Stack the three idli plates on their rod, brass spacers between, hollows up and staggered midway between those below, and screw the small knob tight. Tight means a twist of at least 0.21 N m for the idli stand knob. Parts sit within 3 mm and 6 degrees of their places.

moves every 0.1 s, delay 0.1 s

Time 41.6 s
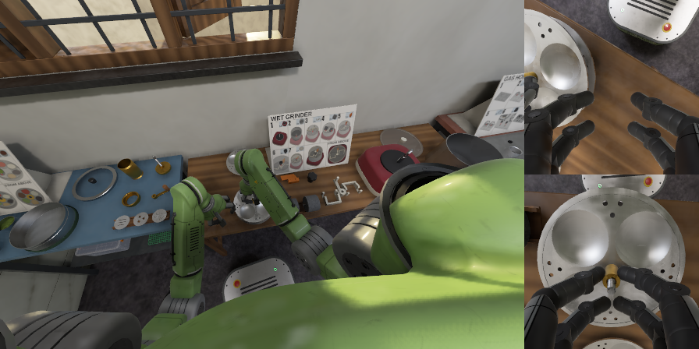C558 R485671329500600500403500474012t519486646i518514647m482509644r482491645e529626269 L455668311518598513423522441038t519528647i518473647m482473647r482527646e443640232

R500498500t500498500i500502500m500503500r500497500 L477500529501511500500
R499488502t500497500i500502500m500503500r500497501 L474500533501513500500
R497480507500499501500t500494500i500506500m500508500r500493501 L473500534501513500500
R489485522499497503500t500490500i500510500m500514501r500487501 L472500533500513501500
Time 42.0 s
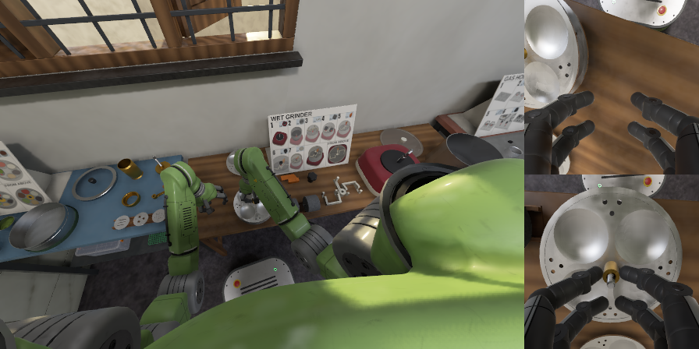C558 R484668329500600500403500474018t519483646i518517647m482511645r482488645e529626269 L445668323520597510414523455038t519528647i518473647m482473647r482527646e441638244

R480498538498496505500i500509500m500513501r500487501 L472500533500514501500
R475505547498495506500t500495500i500506500m500509501 L472500534501514501500
R474508550498494507500i500503500m500505501r500495501 L472500535501513500500
R475511549498494507500 L473500534501513500500
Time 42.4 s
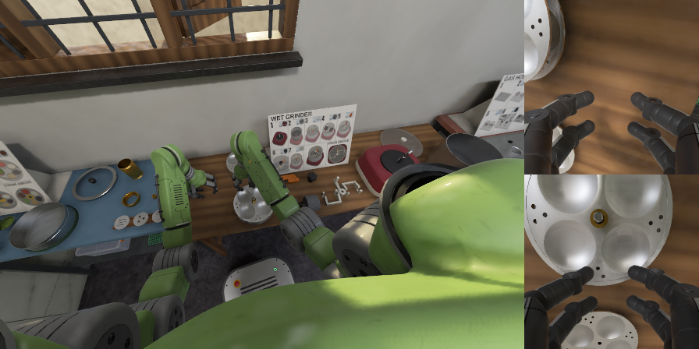C558 R475668347492600496406491467037t519474646i518526647m482525646r482475646e520623286 L432669339522597505406523475038t519528647i518473647m482473647r482527646e435631264

R476514547499495508500 L474499533501513501500
R476517546499495508500 L475500531501513501500
R477518544499495507500 L477499529501512500500
R481515537499496506500 L481499524501510500500
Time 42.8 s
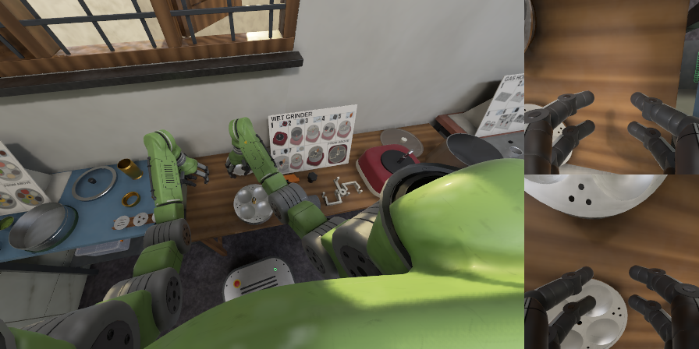C558 R466674364485598492409483461038t519473646i518527647m482527647r482474646e514620299 L423669351523597501403523491038t519528647i518473647m482473647r482527646e430625275

R486511527500497505500 L486499518501507501500
R492505514 L493499509
R497501504
L501499498501500500500
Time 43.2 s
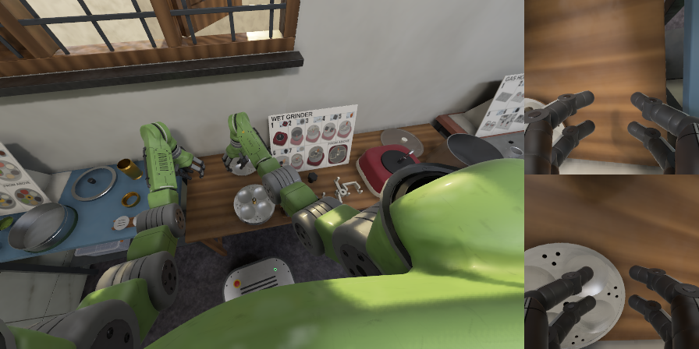C558 R461678373480598490412478458038t519473646i518527647m482527647r482474646e509613311 L418669357522597499403522499038t519528647i518473647m482473647r482527646e427618283

L501499498
hold
hold
hold
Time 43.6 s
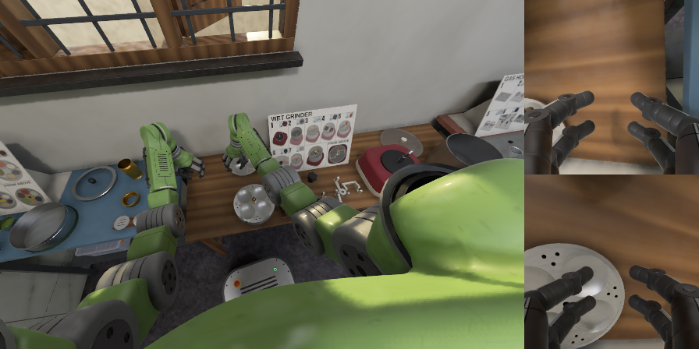C558 R461678374480598490412478458038t519473646i518527647m482527647r482474646e509614311 L418669357523597500403523499038t519528647i518473647m482473647r482527646e426618284

R501500499
R501500499
hold
hold
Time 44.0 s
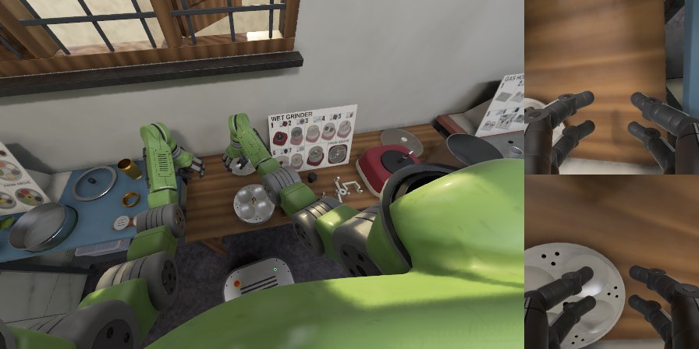C558 R461678374480598491412478458038t519473646i518527647m482527647r482474646e509614311 L418669357523597500403523499038t519528647i518473647m482473647r482527646e426618284

hold
R501509500
R501519500
R501521499
R501516499
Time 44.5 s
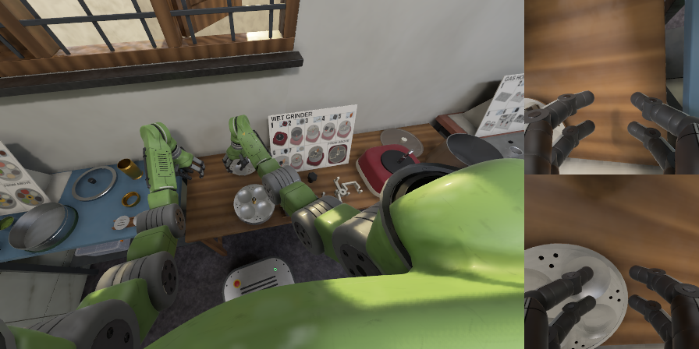C558 R461683374480598490412478458038t519473646i518527647m482527647r482474646e509615312 L418669357523597500403523499038t519528647i518473647m482473647r482527646e426618284

R499508495
R496502489
R493501481
R491501476
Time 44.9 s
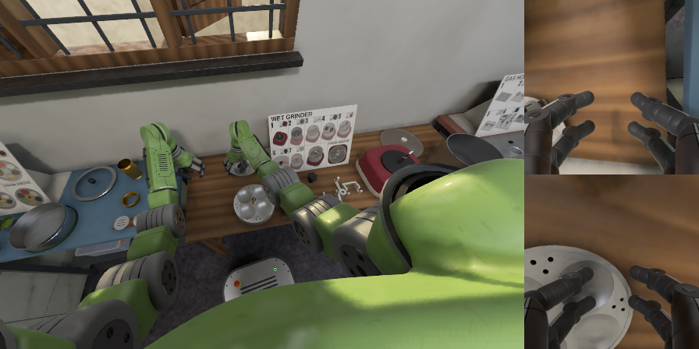C558 R460686373480598491412478458037t519474646i518527647m482527647r482473646e509616310 L418669357523597500403523499038t519528647i518473647m482473647r482527646e426618283

R489501472t500499501
R488501470r500499500
R487502469
R487502469t500499500
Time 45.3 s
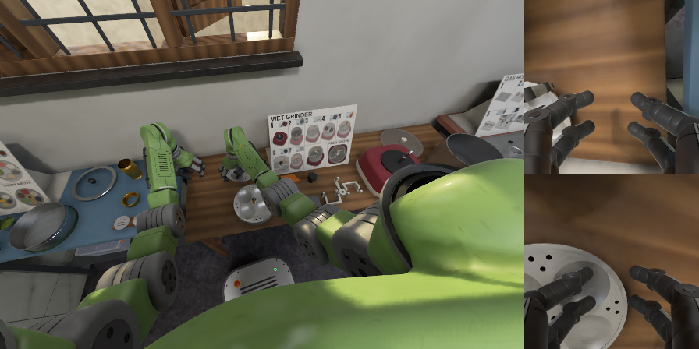C558 R455686363480598491412478458038t518474647i518527647m482527647r482473646e509621303 L418669357523597500403523499038t519528647i518473647m482473647r482527646e426618284

R488502471
R490502474
R492502478
R494501483 L501499499
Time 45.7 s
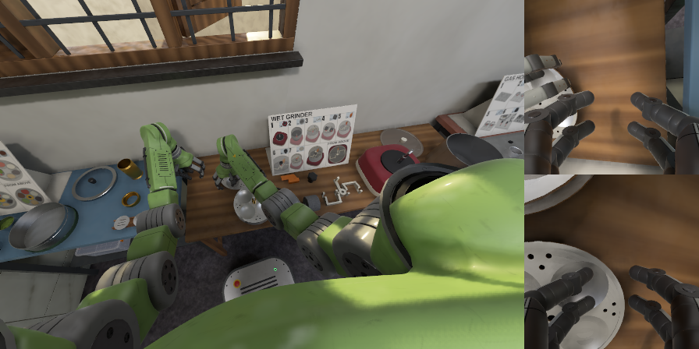C558 R450686353480598491412478458038t518473646i518527647m482527647r482473646e509624296 L418669357523597500403523499038t519528647i518473647m482473647r482527646e426618284

R498493490t501499501r500500501 L506502501
R503485497499501500500 L513505503
R515482507500506501500 L520508505
R528487514500512500500t500501500r500501500 L524509506
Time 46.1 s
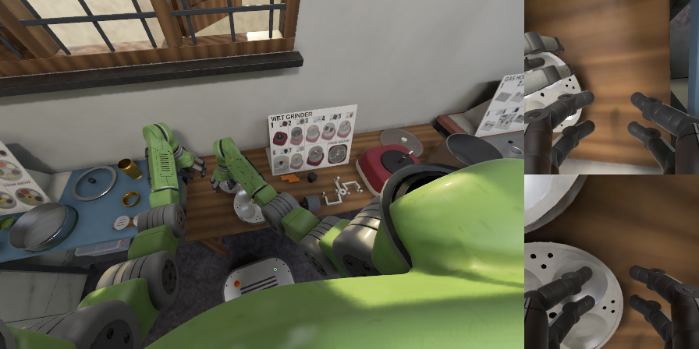C558 R449683349480598491412478459039t519472647i518527647m482527647r482472647e510625293 L420670358523597500403523499038t519528647i518473647m482473647r482527646e427619284

R538492520500516500500t500501499 L528510508
R542496522499518500500e518499502 L529511508
R544498523499518500500 L527511508
R541498522500517500500 L523510506
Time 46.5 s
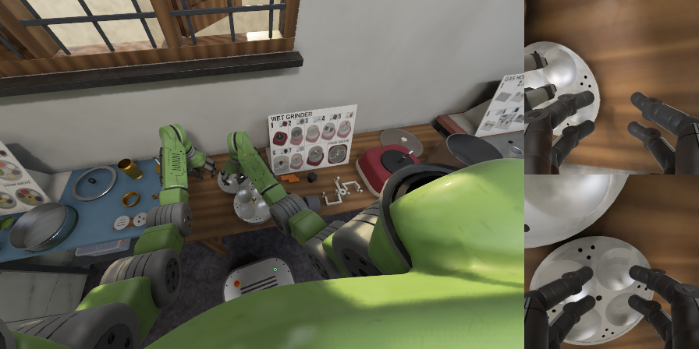C558 R465680357478597495404477481038t519473646i518527647m482527647r482473647e518626293 L432676362522597500403522499038t519528647i518473647m482473647r482527646e433619286

R533498518501514499500 L519508504
R524498512501511499500 L514505503
R514499506 L508502501
R505500502500502500500
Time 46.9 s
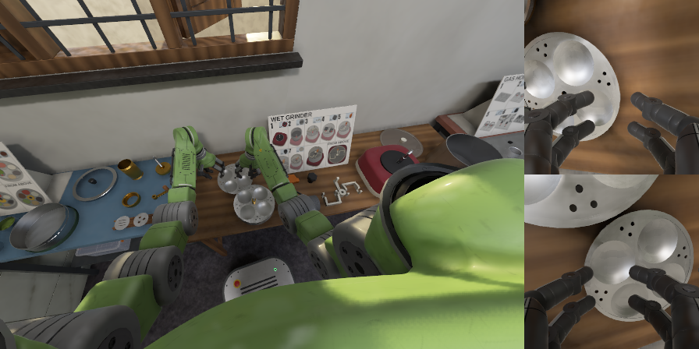C558 R476680364478597500403478497038t519473646i518527647m482527647r482473647e521627293 L439679364522597500403522499038t519528647i518473647m482473647r482527646e435619287

R500499500 L500499499
hold
hold
hold
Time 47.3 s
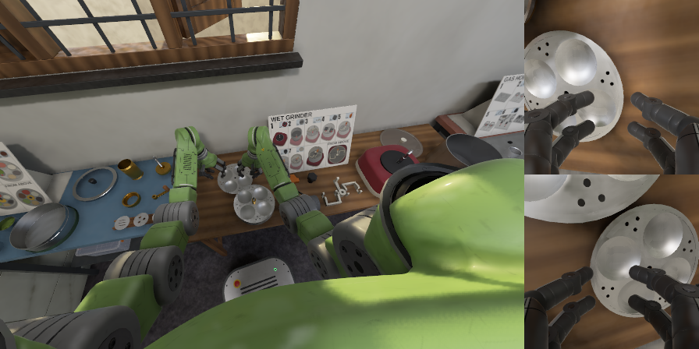C558 R478680365478597500403478499038t519473646i518527647m482527647r482473647e522627294 L440680364523597500403523499038t519528647i518473647m482473647r482527646e435619287

R500499498 L500499498
hold
hold
hold
R502505498 L502505498
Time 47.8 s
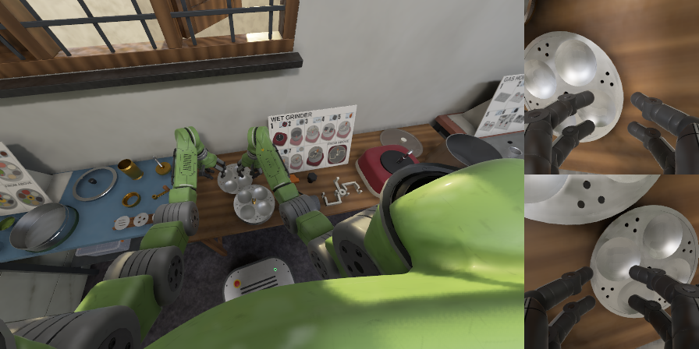C558 R478680364478597500403478499038t519473646i518527647m482527647r482473647e522627293 L439680364523597500403523499038t519528647i518473647m482473647r482527646e435619287

R504511497 L504510498
R505514497 L505514497
R503512498 L504513498
R502512498 L502512498
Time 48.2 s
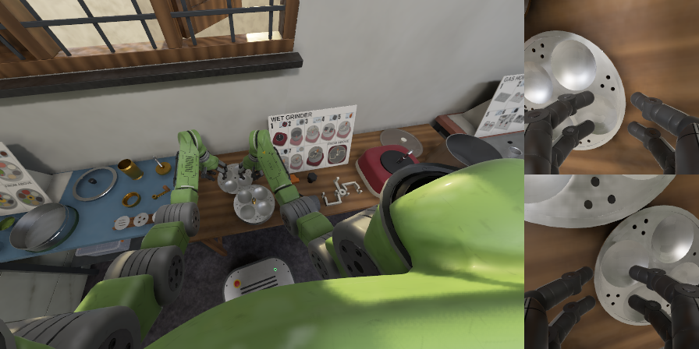C558 R479684364478597500403478499038t519473646i518527647m482527647r482473647e523629292 L441684363523597500403523499038t519528647i518473647m482473647r482527646e436620287

R500511499 L501510499
R497506499 L502506499
R494502499 L505502500
R494499499 L506499499
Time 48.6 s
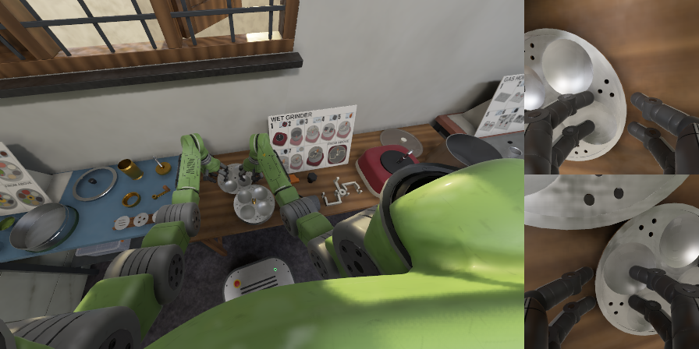C558 R478688364478597500403478499038t519473646i518527647m482527647r482473647e522629292 L442688363523597500403523499038t519528647i518473647m482473647r482527646e436620287

R495499499 L506499499
hold
R499497499r500501499 L502497499t500499500
R499488499t499501500 L501488499r500498500
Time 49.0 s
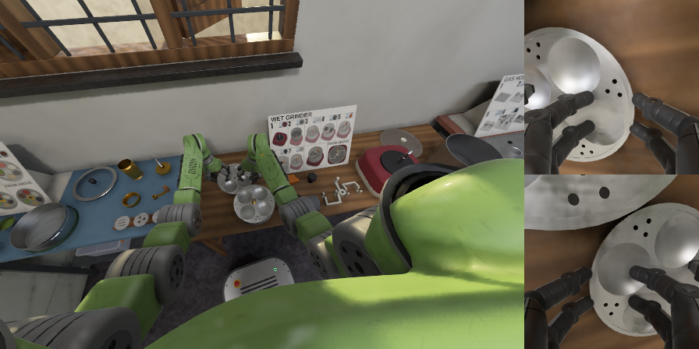C558 R477688364478598500402478499039t519472646i518527647m482527647r482471647e522629293 L443688364522597500403522499039t519529647i518473647m482473647r482529647e437621287

R499477499 L501477498t500498500r500497500
R500464499r500503499 L501464498t500497500
R502457496500498500500t500502500 L503458494500499500500r500496500
R508457490500494500500r500504499 L509457484500495500500
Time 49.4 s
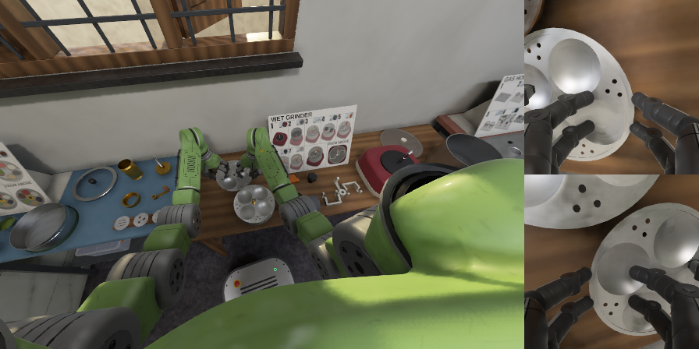C558 R477677363478597500403478499039t518472647i518527647m482527647r482471647e522628292 L443677363522597501403522499039t519528647i518473647m482473647r482529647e437621286

R514462483500490500500 L516462470499490500500t500497499r500496499
R518467477499486500500t500502500r500504499 L522468460499486500500r500496499
R520472474499484500500r500505500 L526473455499484500500
R521478472499483500500t500503499 L529479453499483499500
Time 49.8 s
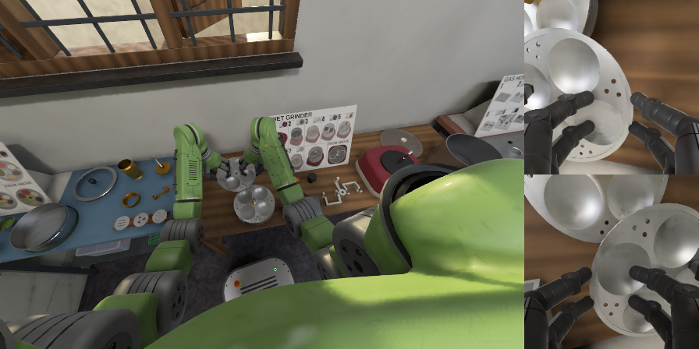C558 R483663356478597497404478484039t518472647i518527647m482527647r482471646e524624290 L450663351521598505404522484038t519527647i518473647m482473647r482528647e440625277

R522483471499482500500r500505499 L530483451499483499500r500496499
R521490470499481499500 L531490449499482499500
R521495469499480499500r500506499 L532495449498481499500t499497499
R520499468499481500500t500503499 L533499450498482499500r500495499
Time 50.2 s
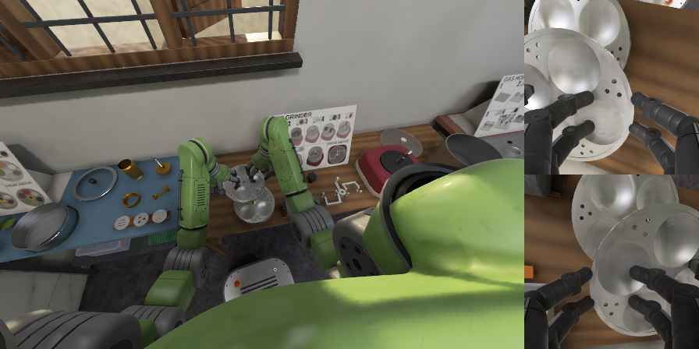C558 R492657345480598492411478461039t518472647i518527647m482527647r482472647e528620282 L461657332520597510411522461038t519528647i518473647m482473647r482528647e444631259

R518502470499482500500e511485474 L531502454499483499500t500496499
R513508478499487500500r500506499 L523508466499488499500
R507512487499492500500 L513512481499493499500
R502510494 L506510493
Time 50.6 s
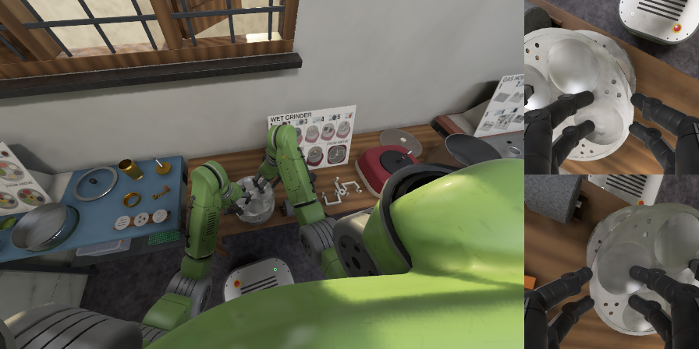C558 R498659336482598488421478443038t518473646i518527647m482527647r482472647e532616273 L471659316518597513421522443038t518527646i518473647m482473647r482528647e445637244

Rt501503500 Lr500495499
Rr500506498 Lr500494499
hold
Rr500507498
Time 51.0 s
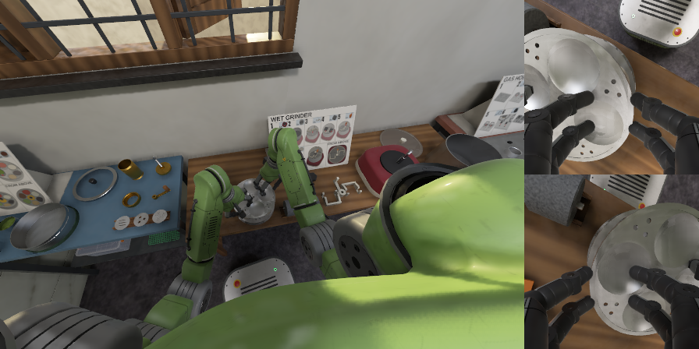C558 R499661335482598487422478442038t519473647i518527647m482527647r482472647e533617271 L472661315518598513422522442038t518527646i518473647m482473647r482528647e446639242

hold
Rt499503499
R498500498
R498501498500500500500 L500500500
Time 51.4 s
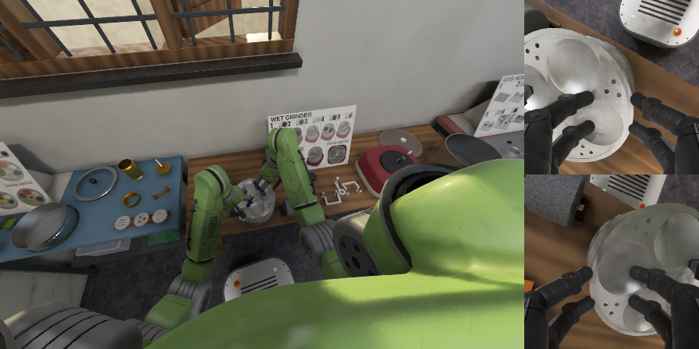C558 R499661335482598487422478442038t519473647i518527647m482527647r482472646e533617271 L472661315518598513422522442038t518527646i518473647m482473647r482528647e446639242

R499502498 L500502500
R499504498r500507499 L501503500r500493499
R499506498t500503500 L501505500
R498506498 L501505500
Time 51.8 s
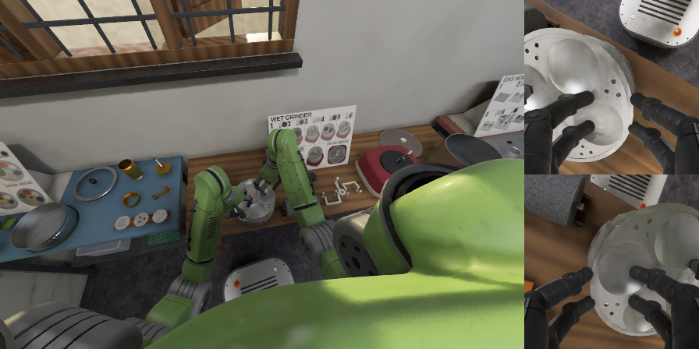C558 R499663335483598487422478442038t518473646i518527647m482527647r482473646e533618271 L472663315518598513422522442038t518527646i518473647m482473647r482527647e446640242

hold
L501500500
hold
Rt500504499 Lt500496500r500493498
R499500497 L501499500
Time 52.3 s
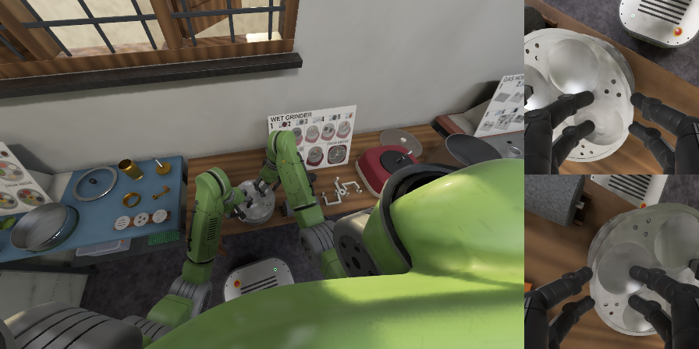C558 R499664335483598487422478442038t518473647i518527647m482527647r482472647e533619271 L472664315518598513422522442038t518527646i518473647m482473647r482528647e445640241

R499504498r500508499 L501503500
R499508498r500508498 L501507500
R498508498 L501508500
R498507497 L501506500t500497499
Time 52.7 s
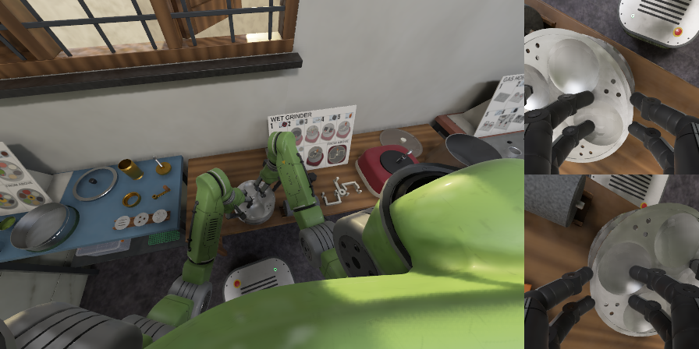C558 R499666335483598487422478442038t518473647i518527647m482527647r482473647e533620271 L472666315518598513422522442037t518527647i518473647m482473647r482527646e445641240

Rt500503499
L501500500
hold
Rt500503499 Lt500496499
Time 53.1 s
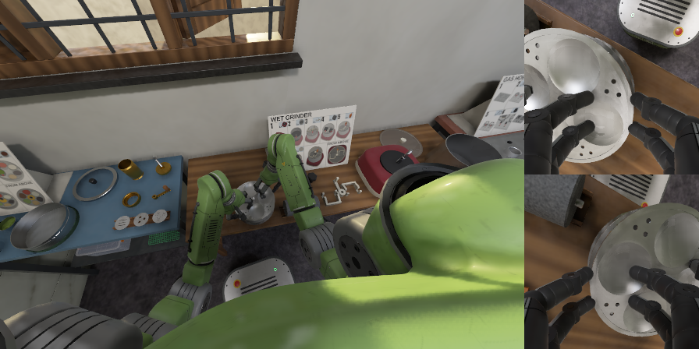C558 R499667335483598487422478442038t518473647i518527647m482527647r482473647e533621271 L472668315518598513422522442038t518527647i518473647m482473647r482527646e445641240

R499500498t500500499i500503500m500503500r500505499 L500499500
R504500502t500498499i500504500m500504500r500503499 L496499496
R509498505t500498499m500504500r500502499 L491497493
R511488505500503500500t500497500r500501499 L490488496t500499499
R514480505500507499500t500498501r500495501 L489480501499500501500t500503500r500503501
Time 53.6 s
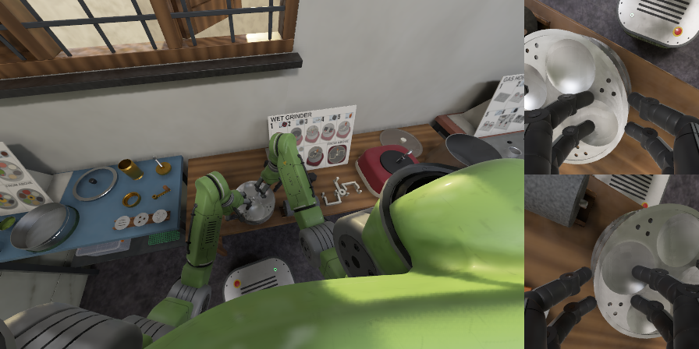C558 R501667336482598487422478442043t518472646i518530647m482530647r482475646e533620271 L470667314518597513422522442034t518524646i518473647m482473647r482522645e445642238

R528482508501515498500t500498501r500494501 L479480512498500503500r500505502
R543490512502523497500 L467486520497500505500
R551494514502528497500 L459490525496500506500r500503501
R553496514501529496500 L457491525496500506500r500502500
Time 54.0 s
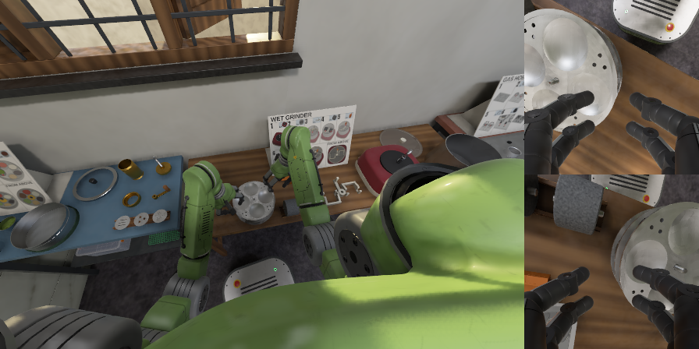C558 R512661340482598492411480458046t518469646i518531647m482531647r482470647e535618271 L462660318515598511421518442037t518526646i518473647m482473647r482525647e444636245

R554496511500529496500 L456490525496500506500
R554496508500530496500 L456490525497500506500
R554495505500530495500 L457490524497500506500
R555495503500530495500 L460491523497500506500
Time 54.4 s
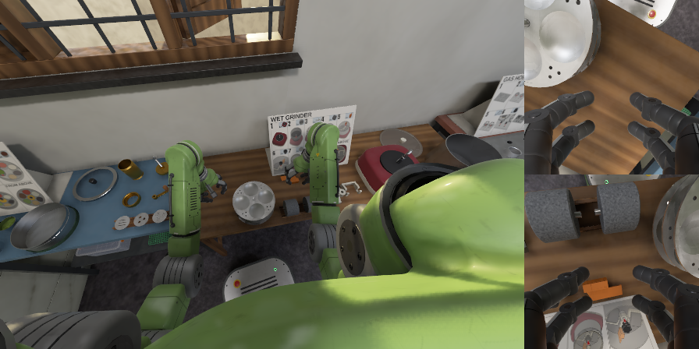C558 R534659345484599499401484498046t518469646i518531647m482531647r482469647e538619271 L444657328508600504420509441037t518526646i518473647m482473647r482527647e442626255

R556495500499531495500e508497504 L467492519497500505500
R555495498499531495500 L475494514498500504500
R555495495499530496500 L486496507
R555495492498530496500
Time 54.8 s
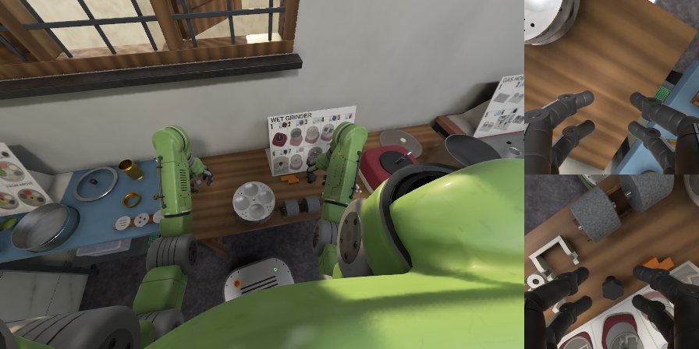C558 R557659345491599504409490540046t518469646i518531647m482531647r482469647e541620272 L430655337501600499419501441037t518526646i518473647m482473647r482527647e438619265

R555495489497530496500 L499499499
R554495488497530496500
R552495486497529497500
R549495485497528497500
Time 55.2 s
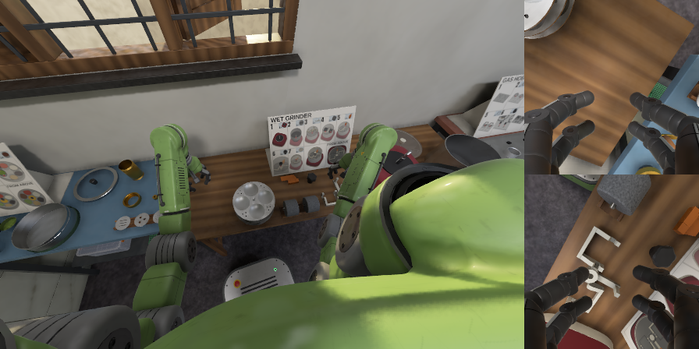C558 R579657341496600503433495574046t518469646i518531647m482531647r482469647e546619276 L428655337501600500419500441037t518526646i518473647m482473647r482527647e437619266

R541496486498523497500
R531497488498517498500
R516497493499509499500
R505498497
